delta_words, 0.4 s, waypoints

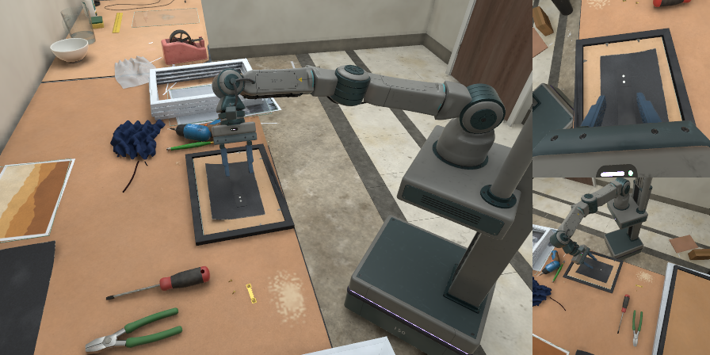R -71 642 765, 12 81 -58, -98 1 -20, 52. Camera 703, 0 66 75, 100 0 0

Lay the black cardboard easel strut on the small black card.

R right 28 up 68 away 8
